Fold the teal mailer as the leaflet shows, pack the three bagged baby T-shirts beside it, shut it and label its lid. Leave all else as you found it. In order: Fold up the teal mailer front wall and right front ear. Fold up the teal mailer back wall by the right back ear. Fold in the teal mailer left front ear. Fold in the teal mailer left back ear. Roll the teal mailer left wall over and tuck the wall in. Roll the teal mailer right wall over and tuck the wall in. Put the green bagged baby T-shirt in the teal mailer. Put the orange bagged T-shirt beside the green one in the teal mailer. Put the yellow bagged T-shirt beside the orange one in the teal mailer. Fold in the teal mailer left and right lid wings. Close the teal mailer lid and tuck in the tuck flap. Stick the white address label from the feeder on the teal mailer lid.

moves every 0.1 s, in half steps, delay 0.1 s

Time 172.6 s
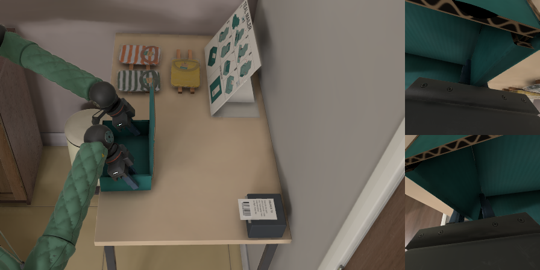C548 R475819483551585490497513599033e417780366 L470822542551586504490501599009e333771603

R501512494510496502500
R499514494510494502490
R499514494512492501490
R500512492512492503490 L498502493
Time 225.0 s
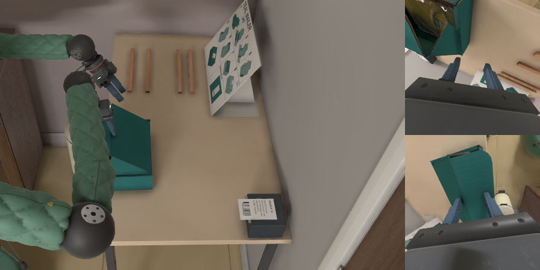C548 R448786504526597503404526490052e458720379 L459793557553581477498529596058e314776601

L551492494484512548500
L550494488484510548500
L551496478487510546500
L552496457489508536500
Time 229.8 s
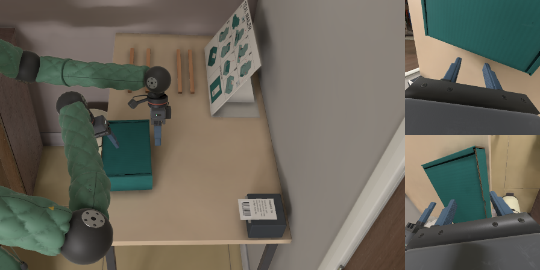C548 R449795498538592505408539489076e457721373 L490803521504591458490542590046e369779577

R548436430500502482460e507450432 L471444534512500501500
R568454434501502478462 L458462543514498501500
R581472440501502478500 L447482547516498502500
R594486445501502478500 L440492549516498502500
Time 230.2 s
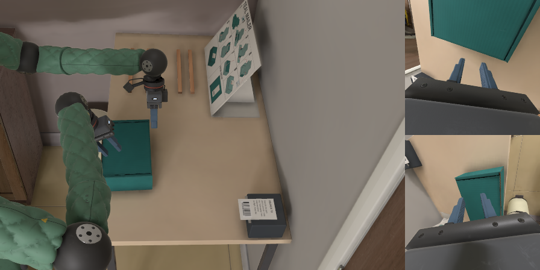C548 R462783484550586505414551491034e458711358 L483793529504594466489534594036e364775586

R597496450501500478500 L444496544514500503500
R601500451503500478500e491486454 L464496528508500502500
R598500452503502478500e493486463
R598500454501502478500e493492469 L499498498502500500500
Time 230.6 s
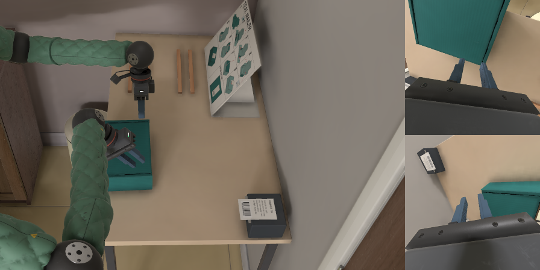C548 R484783473564577506423564492026e456708347 L474793537503597474488526596036e358773592

R598502452501502478500e491500471
R596500454503500478500e490502473
R594500453504500476500e491502477
R596500454502502476500e492506482
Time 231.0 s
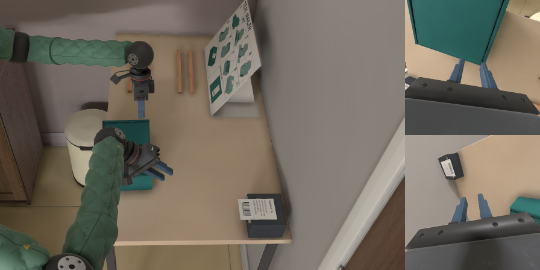C548 R506784464575565506435576494026e453707340 L474793537503597475488525596036e358773592

R598502454501502478500e494510490
R596514462503502478500e496520501
R592526469503502478500e497530512
R587544480501500478500e499544529
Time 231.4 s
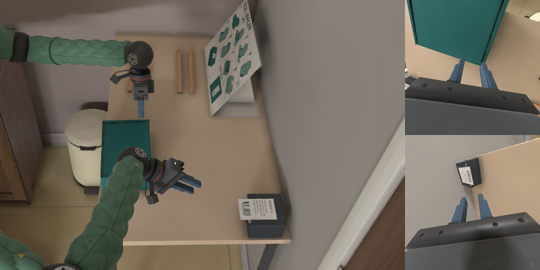C548 R527786455585552506449586496026e452709338 L474793537503597475488525596036e358773592

R580556493501500478500e501554546
R573568504503502478500e502564560
R564566508503502480500
R535544507501500488500
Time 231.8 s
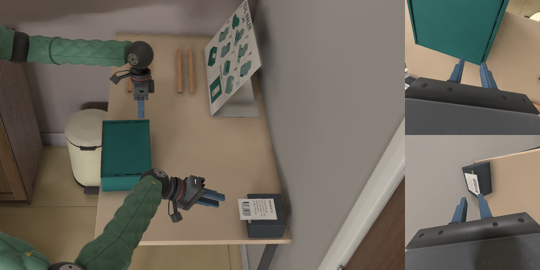C548 R543797453592539506461592497026e452717345 L474793537503597475488525596036e358773592

R508512502
hold
hold
hold
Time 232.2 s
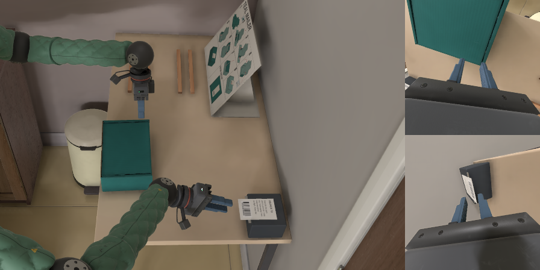C548 R548803454594534506466594498026e452723349 L474793537503597475488525596036e358773592

hold
hold
R500498500
hold
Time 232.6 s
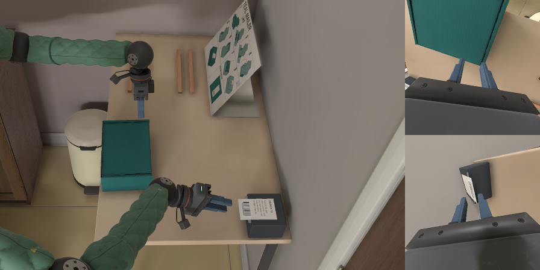C548 R548803454594534506466594498026e452723349 L474793537503597475488526596036e358773592

hold
hold
R513502499
R527508500
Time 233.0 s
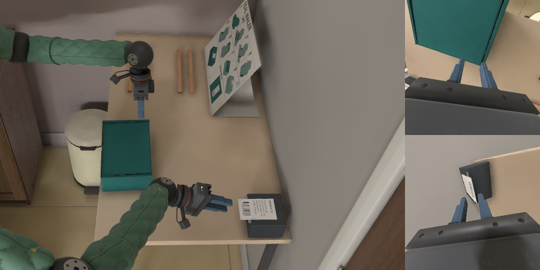C548 R549803454594534506466594498026e452723349 L474793537503597475488526596036e358773592

R533510502
R533510500e507512539
R533510500e507510539
R529506499e505512536
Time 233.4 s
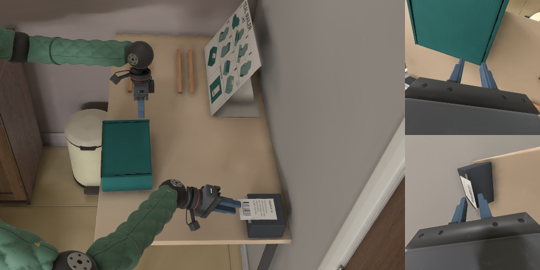C548 R558807455594534506466594498026e453724355 L474793537503597475488526596036e358773592

R515502499
R505498497
hold
R497496497500502500474
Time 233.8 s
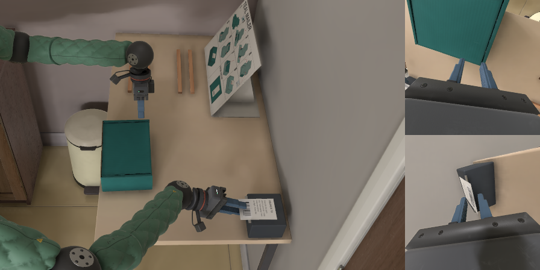C548 R560807455594534506466594498026e453725356 L474793537503597475488526596036e358773592

hold
hold
hold
R499506498500498500500
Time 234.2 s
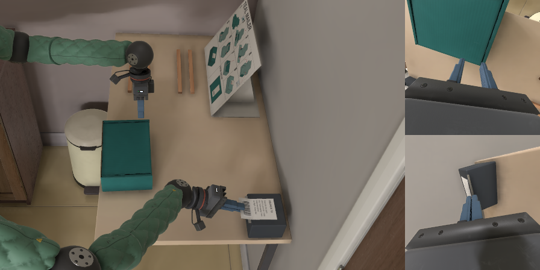C548 R560806455594533505467594498000e453724356 L474793537503597475488526596036e358773592

R494498499501498496500
R492482498500500490500
R490468498501498486500
R486454499502498484500e500496500
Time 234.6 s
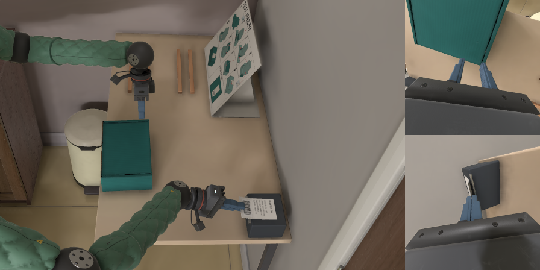C548 R560803455597525505475597498000e452726355 L474793537502597475488526596036e358773592

R476432498500500490500e504480491
R461412507501500496500e507466481
R440424516500500498500e504474483
R423444528501498496500e502486492
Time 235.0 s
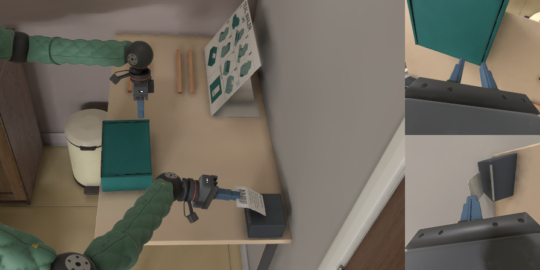C548 R551787457598520506480598499000e453719349 L474793537503597475488526596036e357773592

R412470538501498496500e500506508
R409484541501500496500e500518518
R404494546499498496500e500526527
R404498546499498496500e499526529
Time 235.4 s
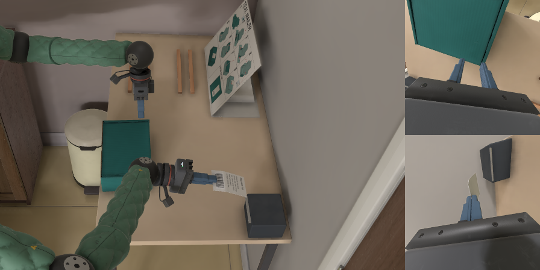C548 R531783466598518507482598499000e453720350 L474793537503597475488526596036e358773592

R404498546501498496500e500526533
R404496546501498496500e500528535
R405496544501500496500e499530539
R407498545501500496500e499532545
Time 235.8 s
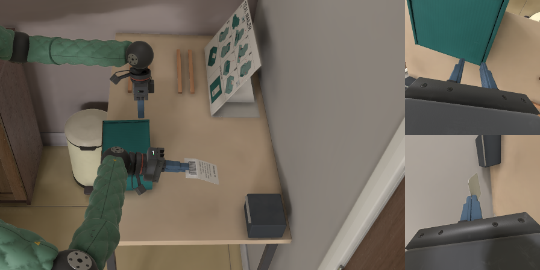C548 R511783477598515508485599499000e453725356 L474793537503597475488526596036e358773592

R406498547501498496500e499532547
R407498545501498494500e496532549
R407496545e496532550
R405498544499498496500e495532554
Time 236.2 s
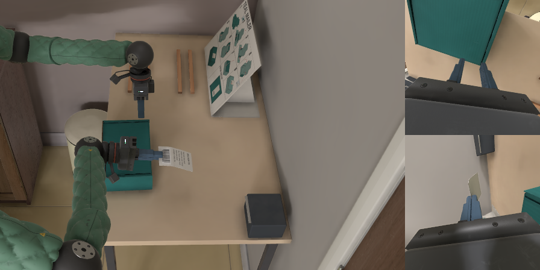C548 R490783487599512509488599499000e452732365 L474793537503597475488526596036e358773592

R404500546499498496500e492536556
R404506546501498496500e489538563
R408518545501500496500e486542566
R412530546501500496500e481548567
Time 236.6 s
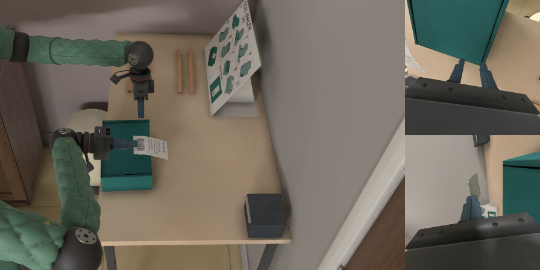C548 R470786497599510511490600499000e450739378 L474793537503597475488526596036e358773592

R417542545e475552566
R426544541
R453528525
R484508504
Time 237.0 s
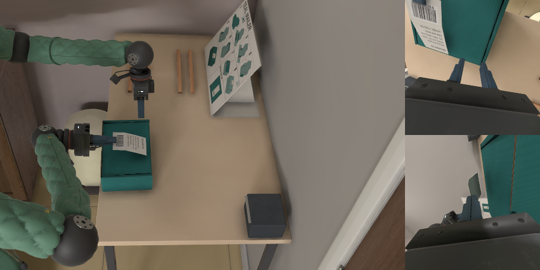C548 R455794506599509511492600499000e445749390 L474793537503597475488526596036e358773592

hold
hold
hold
hold
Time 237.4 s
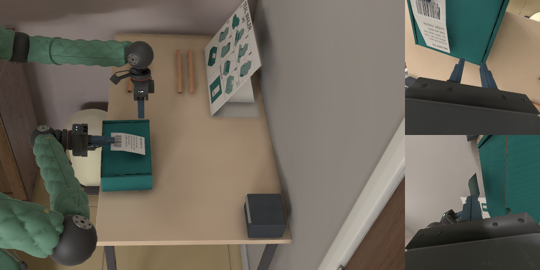C548 R455794506599509511491600499000e445749390 L474793537503597475488525596036e358773592

hold
R499496498
hold
hold
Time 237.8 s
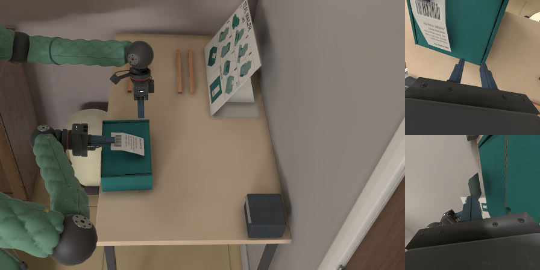C548 R455794506599509511491600499000e445749390 L474793537503597475488526596036e358773592

hold
R499512498 L498498473506500501500
R499526498 L501498447512500501500e536494486
R497528495500498502500 L503498437514502501500e545482495
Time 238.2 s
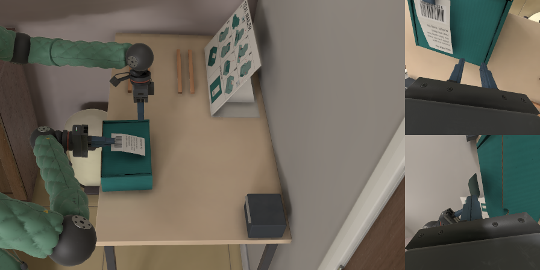C548 R455796506599509511491600499000e444750389 L474793533502597477488523597036e359773591

R493522496499498504500 L503496439512502501500e545486486
R492518498501500506500 L501502438512500501500e544492480
R492514500500500508500 L499508438514500501500e546482489
R494510499500500510500 L497516446514500501500e543486486
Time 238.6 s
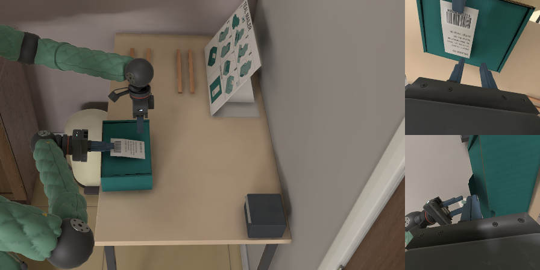C548 R454802506598513511487599499000e442753389 L475794518501599489489511599036e370769589

R495508497498500508500 L496526450514500501500e533502473
R497504497499500504500 L493538453514500501500
L494540459512500501500
L494536476
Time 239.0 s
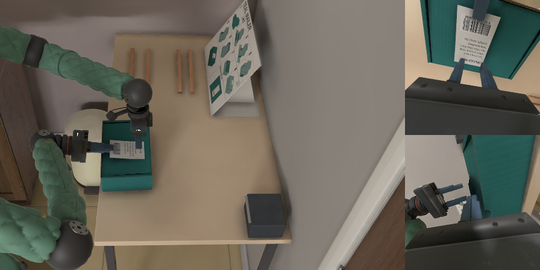C548 R454804506598517511483599498000e442754389 L474802509500600499488501599036e375771583

L494528490
L496520499
R498496500500500500512 L498516500
R499492498
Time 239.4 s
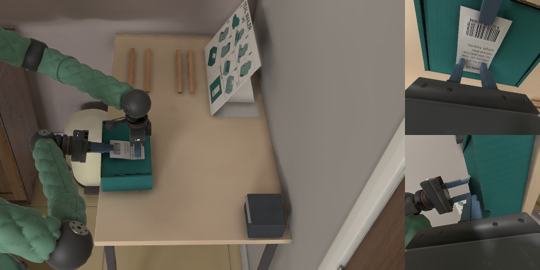C548 R454803506598517511483599498000e442754389 L473807508500600500488500599036e374772582

R499490498
R497492497
R495494497
R486496497
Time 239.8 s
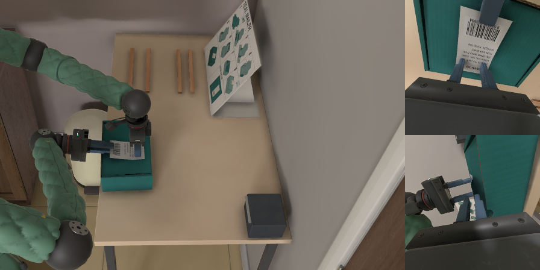C548 R454802506598517511483599498012e442753388 L473807508500600500488500599036e374772582

R474496496e499502506 L499508498
R458492494
R447488489500498500540e482526491 L499506498
R440480475500488500540e474538448 L497492497
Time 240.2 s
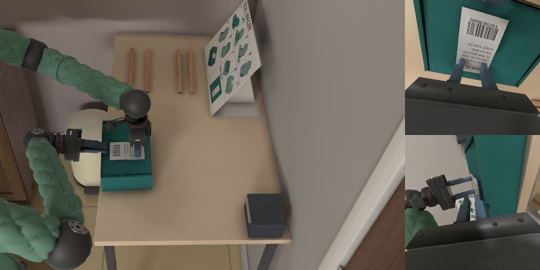C548 R447802505598517511483599498023e442754389 L473807508500600500488500599036e374772582

R445468457500476500538e489512419 L491480496
R456466436500468502500e515470399 L463480493
R483452426500464500500e533430383 L436488491
R495452420500462500500e533410374 L448512493
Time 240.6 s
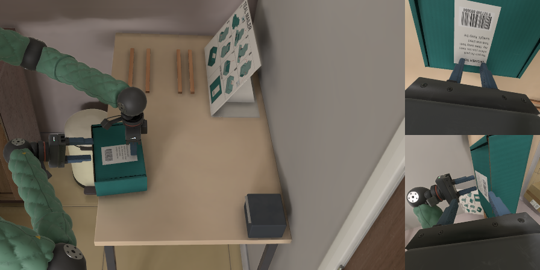C548 R438795495594517530484599495070e440755374 L468804507500600499488501599036e372772583

R497450421500464500500e527402375 L478526499502500500500
R497450421500474500500e514414384 L494520499
R498454423500484500500e502432400 L499506498
R499472454e500462442 L496492499
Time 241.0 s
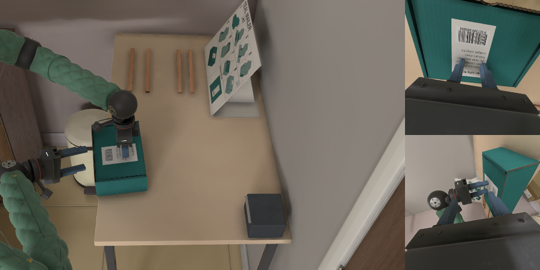C548 R437784478585517550485598491070e445737348 L463807507500600500489500599036e368773585

R500488484 L488478499
L462478497
L438490493e479488526
L448512493e488476532
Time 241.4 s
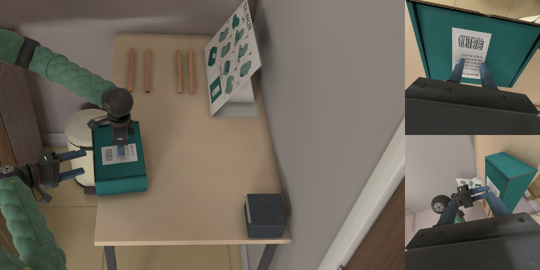C548 R437782474584517551485598491070e445732341 L456805506499600500489500599036e364773589

L478526497e498484518
L494522499
L499500498500502500534
L497464503
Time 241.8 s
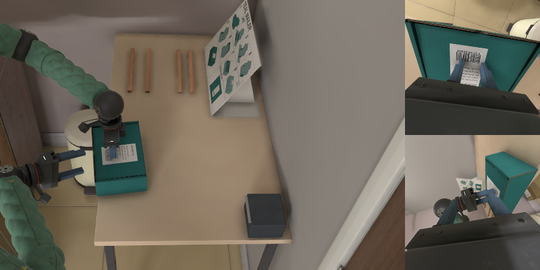C548 R437782474584517551485598491070e445732341 L453807506500600500489500599042e364770592

L495424513e525462525
L488418542e515434555
L476434570e486434566
L473450586
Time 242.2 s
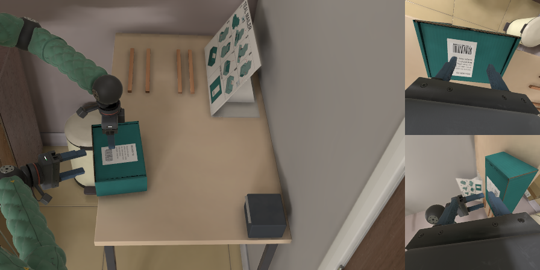C548 R437782474584517551485598491070e445732341 L451793514500600500489500599070e363759602

L473452594
L471458592
L473458592
L472458590
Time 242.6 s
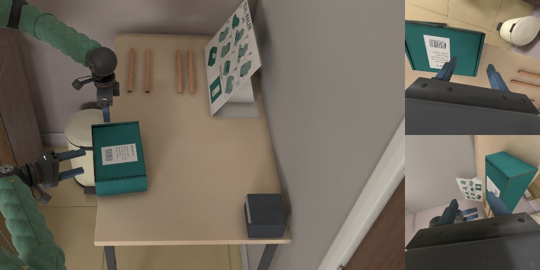C548 R437782475584517551485598491070e445732341 L446785532500600500489500599070e354751613

L473460584
L484474550
L494488517
hold
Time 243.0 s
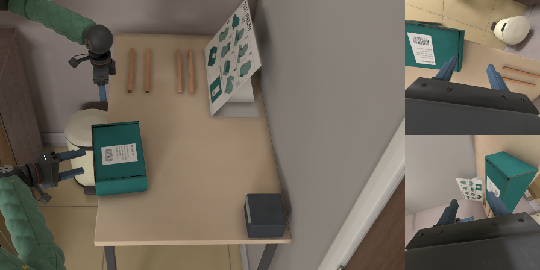C548 R437782474584517551485598491070e445732341 L442779547500600500489500599070e343740623

hold
hold
hold
L480514466500496500500
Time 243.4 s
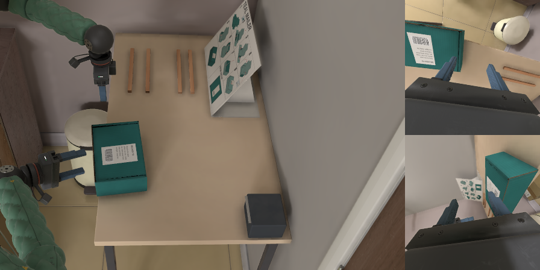C548 R437782474584517551485598491070e445732341 L442779547500600500489500599070e343740623

L461532435500494500500
R499498498 L454540421500496500500
L456538421500496500500
L454540419500494500500
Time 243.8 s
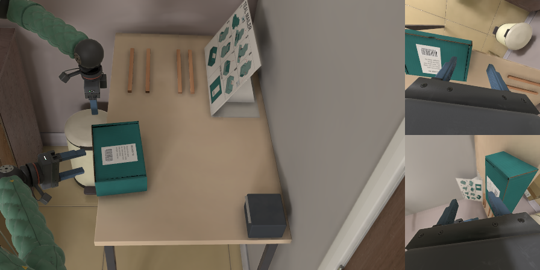C548 R437782474584517551485598491070e445732341 L433787532500600500486500599070e344748618

L459538424500494500500
L465544423500494500500
L478550422
L495558429500498500500
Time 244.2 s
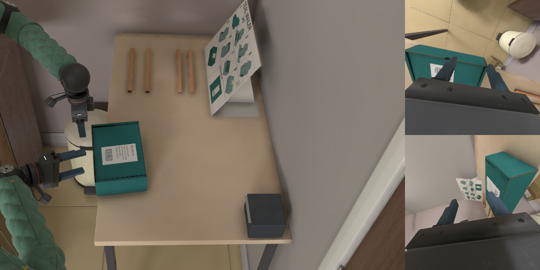C548 R437782474584517551485598491070e445732341 L427796517500600500482500598070e345756612

L508566436500498500500
L517574457e518538461
L519576480
L524554496
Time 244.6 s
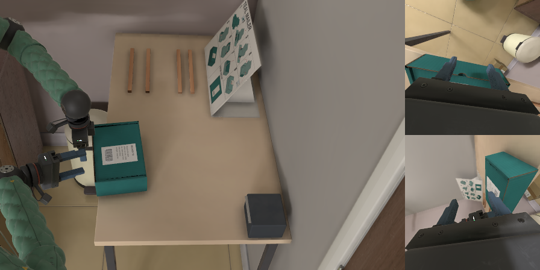C548 R437782474584517551485598491070e445732341 L430814506499600500481500598070e349768601

L526522502
L533502508500504500500
L536496511500510500500
L538496513500512498500
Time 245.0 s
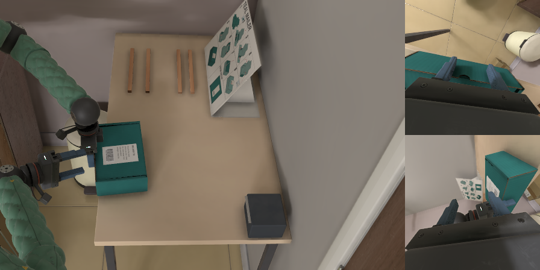C548 R437782474584517551485598491070e445732341 L436817507499600500483500599070e351769600

L534498511500512500500
L535498509500508500500
L530492505
L508468500
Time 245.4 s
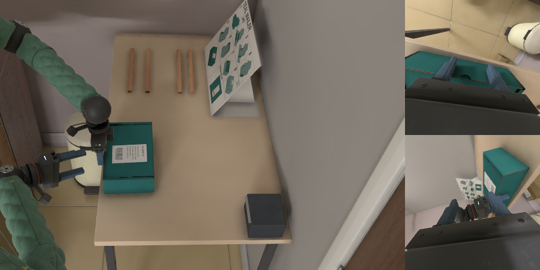C548 R437782474584517551485598491070e445732341 L444817510499600500490500599070e356767599

L489442493
L488428489500502500500
L503430486500502500466
L533454483
